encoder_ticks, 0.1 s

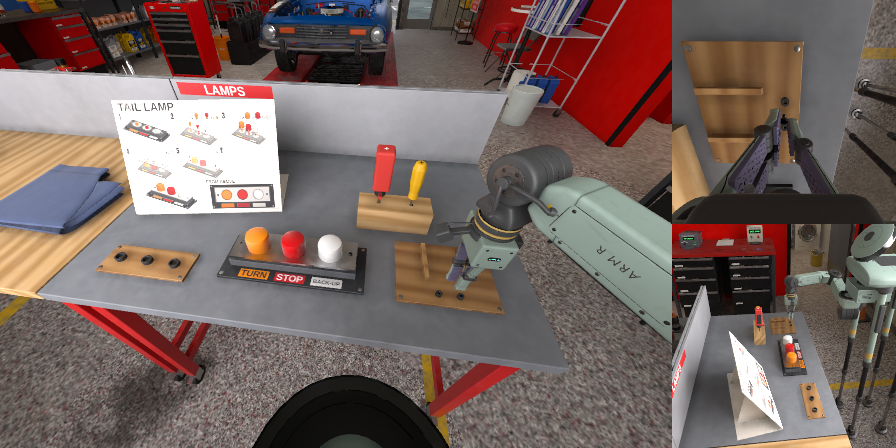R joints 96 101 -75 124 -73 96 -59, 549 -198 72, 0 0 -100, -100 1 0, 8. Torso joints 598. Base. Head 8 45. Camera 237 11 510, 70 9 -71, 13 -99 0
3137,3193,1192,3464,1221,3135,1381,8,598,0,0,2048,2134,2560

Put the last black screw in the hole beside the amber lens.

3088,3221,1218,3486,1261,3131,1460,0,597,0,0,2048,2135,2560
